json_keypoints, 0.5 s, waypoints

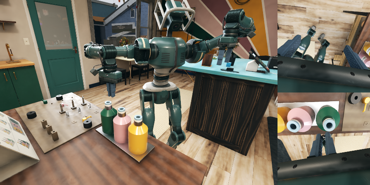R 332 -448 1032, 0 0 -100, -70 -71 0, 10. L 401 142 1194, 0 0 -100, 47 -88 0, 110. Base. Camera 984 -482 1307, -89 25 -38, 26 97 2
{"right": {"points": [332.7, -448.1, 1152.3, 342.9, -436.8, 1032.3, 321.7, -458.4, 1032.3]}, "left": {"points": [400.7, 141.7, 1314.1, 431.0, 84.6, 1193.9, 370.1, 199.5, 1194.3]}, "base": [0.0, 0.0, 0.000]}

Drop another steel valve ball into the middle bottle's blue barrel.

{"right": {"points": [394.8, -398.9, 1135.9, 400.7, -390.2, 1016.0, 389.3, -406.7, 1015.9]}, "left": {"points": [400.8, 141.8, 1314.1, 431.1, 84.7, 1194.0, 370.2, 199.6, 1194.3]}}
